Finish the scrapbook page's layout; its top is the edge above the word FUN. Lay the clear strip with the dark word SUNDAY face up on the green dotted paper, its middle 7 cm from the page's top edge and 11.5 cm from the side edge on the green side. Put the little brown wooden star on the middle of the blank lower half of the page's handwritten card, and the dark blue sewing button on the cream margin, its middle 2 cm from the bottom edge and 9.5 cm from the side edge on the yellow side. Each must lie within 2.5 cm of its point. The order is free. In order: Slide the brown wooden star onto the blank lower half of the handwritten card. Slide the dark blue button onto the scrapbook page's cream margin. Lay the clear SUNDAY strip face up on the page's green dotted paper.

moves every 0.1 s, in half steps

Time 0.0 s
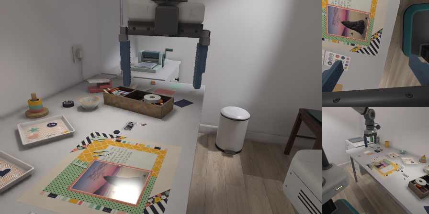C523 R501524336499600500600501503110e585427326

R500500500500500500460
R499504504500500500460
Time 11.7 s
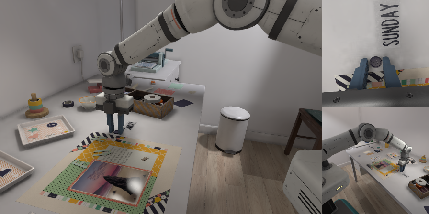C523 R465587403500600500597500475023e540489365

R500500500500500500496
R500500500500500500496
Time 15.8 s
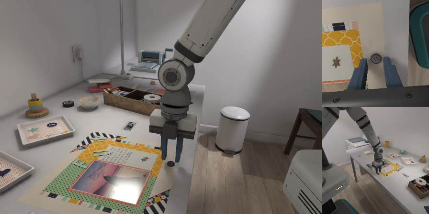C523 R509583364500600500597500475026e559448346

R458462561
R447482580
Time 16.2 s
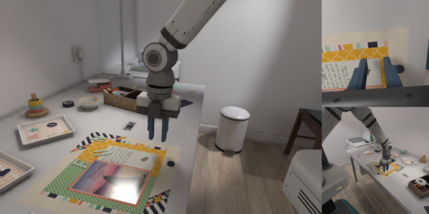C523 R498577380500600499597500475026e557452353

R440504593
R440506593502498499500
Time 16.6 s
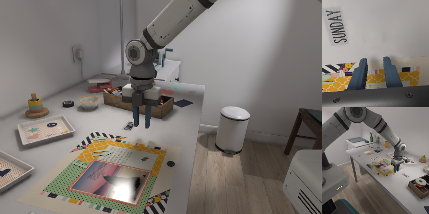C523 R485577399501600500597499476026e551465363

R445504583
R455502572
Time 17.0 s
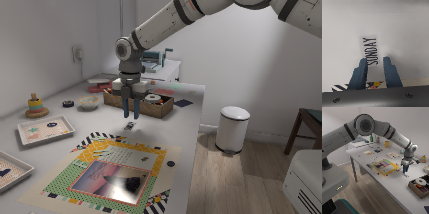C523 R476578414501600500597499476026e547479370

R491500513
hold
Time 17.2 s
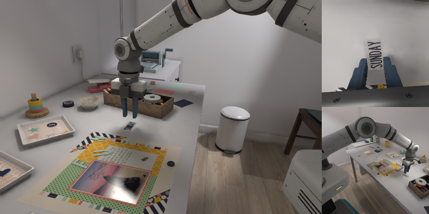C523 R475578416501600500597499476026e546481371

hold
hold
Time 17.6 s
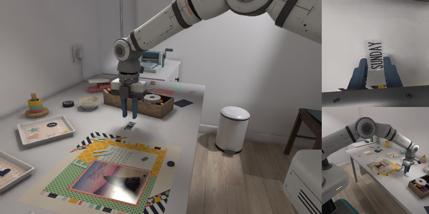C523 R475579416500600500597500476026e546482371

R501536496
R501538496
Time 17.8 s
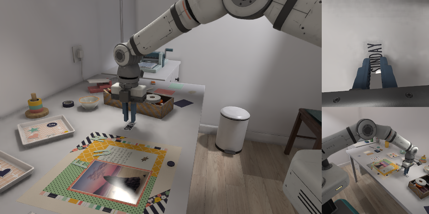C523 R475583415500600500597500476014e545483371

R501532498
R500520500
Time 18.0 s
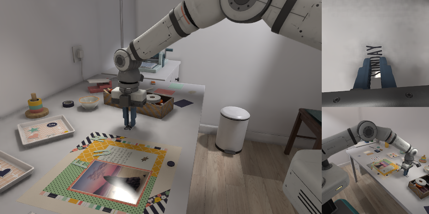C523 R475586415500600500597500476014e545485371

R500508500
hold
hold
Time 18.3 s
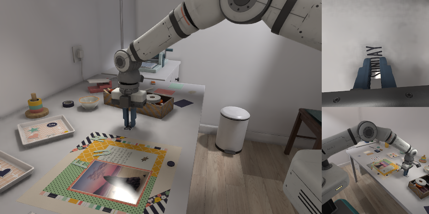C523 R475587415500600500597500476014e544486371

R508502498
R517502493500498500500
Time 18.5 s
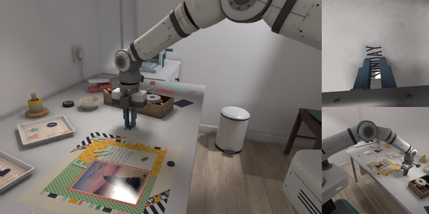C523 R475587415500600500597500476014e545485371

R530502488500490500500
R542502485500480500500
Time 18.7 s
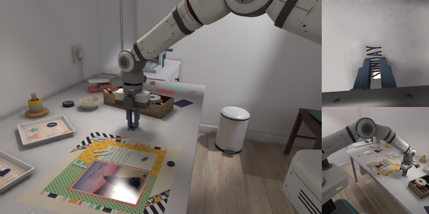C523 R479587414500600500598500480014e546482371

R543502484500470500500
R542502485498466501500
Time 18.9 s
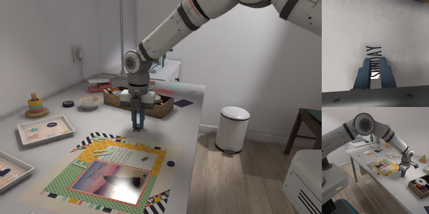C523 R483587412500600500600500492014e548478370

R542502485498462499500
R542502485499462498500
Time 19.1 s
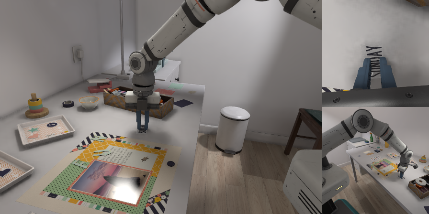C523 R488587411500600500600500506014e550474370

R540502485500462500500
R540502485500462500500
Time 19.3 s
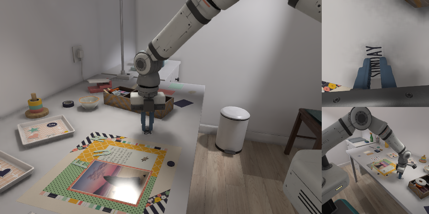C523 R491587409500600500599500516014e551471369

R540502485500462500500
R540500485499462498500
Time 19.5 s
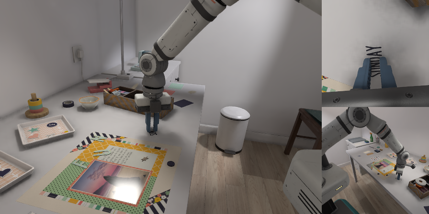C523 R496587408500600500594500533014e553468369

R540500485499462498500
R538500486500462500500
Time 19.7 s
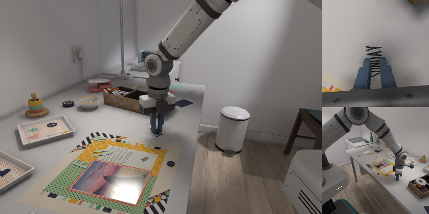C523 R500587406500600500589500546014e555465368

R540500485500462500500
R540500485500462500500
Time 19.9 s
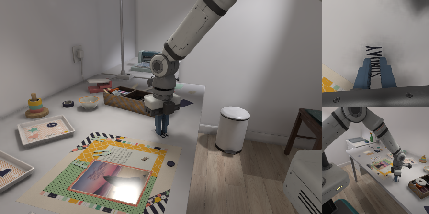C523 R504587405500600500582500558014e557462368

R538500486500462500500
R538500486499462498500
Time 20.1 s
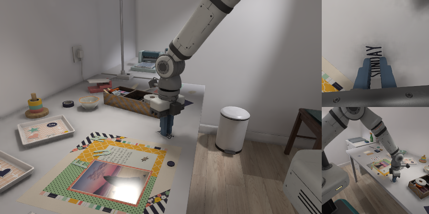C523 R508587403500600500573500568014e558460367

R538500486499462498500
R538500486498462501500
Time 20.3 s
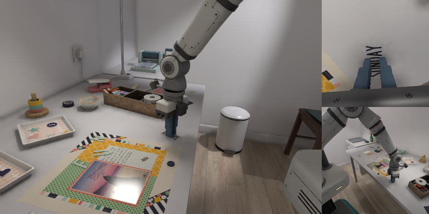C523 R512587402500600500563500578014e560458367

R540500485498462501500
R540500485500462500500
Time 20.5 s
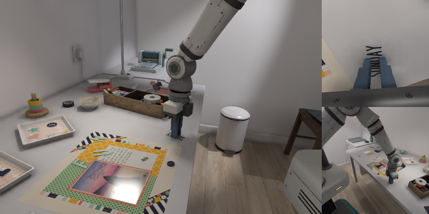C523 R516587400500600500551500586014e562456367

R538500486500462500500
R540500485500464500500
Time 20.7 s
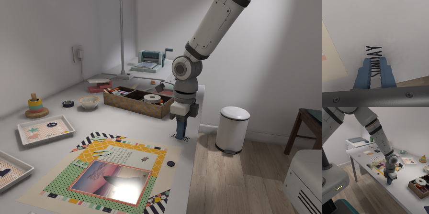C523 R520587399500600500539500592014e564454366

R542500485500470500500
R543498482500476500500
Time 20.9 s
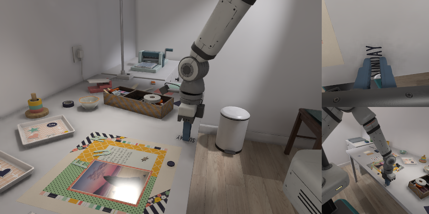C523 R525587397499600500529500596014e565452366

R534498487499484498500
R521500492
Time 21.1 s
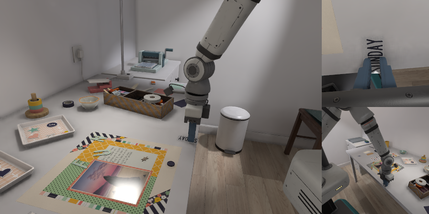C523 R528587396500600500524500597014e567450366

R510500497
R504500499
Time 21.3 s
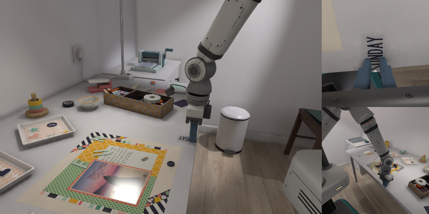C523 R529587396500600500524500597014e567450366

hold
hold
R500492500500500500531
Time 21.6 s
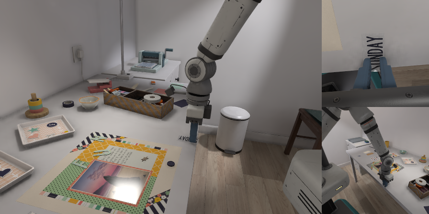C523 R529587396500600500524500597014e567450366

R503484497
R517482493500498500500
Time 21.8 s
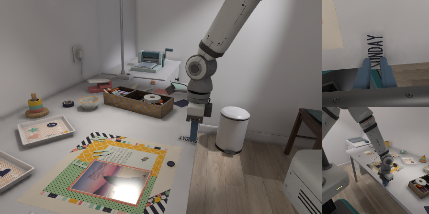C523 R529585395500600500524500597020e568449365

R528486488
R528490490
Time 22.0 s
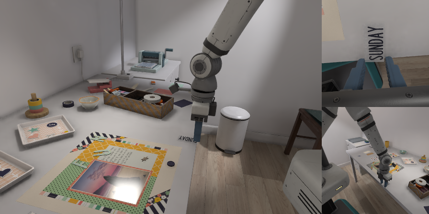C523 R533584394500600500523500597038e570447364

R521494492
R510498497
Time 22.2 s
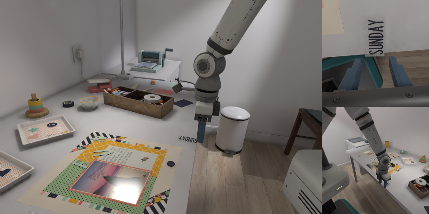C523 R534583394500600500523500597045e572446364

R504500499
hold
hold
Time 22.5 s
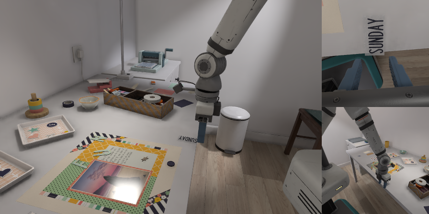C523 R535583394500600500523500597045e572445364

R492500502500500500469
R483500507500502500500
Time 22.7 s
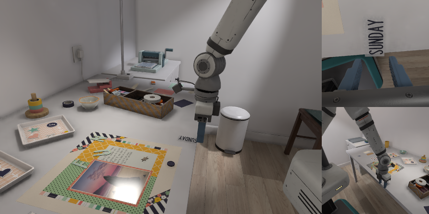C523 R534583394500600500523500597045e571446364

R470500512500506500500
R462502514500508500500
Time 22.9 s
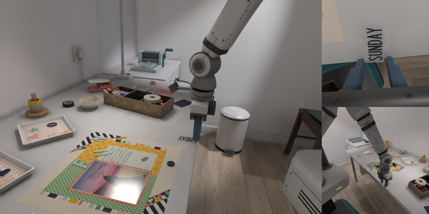C523 R530583395500600500526500597031e570447364

R466510513500506500500
R475520509500504500500
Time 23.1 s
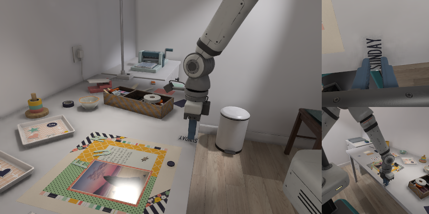C523 R527585397500600500528500596014e568449365

R489520505
R496514501
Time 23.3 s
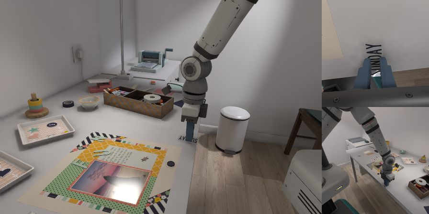C523 R526587397501600500528500596014e566451366

R500506500
hold
hold
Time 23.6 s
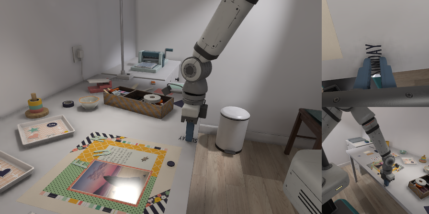C523 R526587397500600500528500596014e566451366

R504502499500498500500
R508502498500496500500
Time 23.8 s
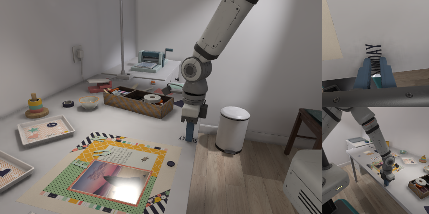C523 R526587397500600500528500596014e566451366

R514502496500492500500
R517502493500490500500
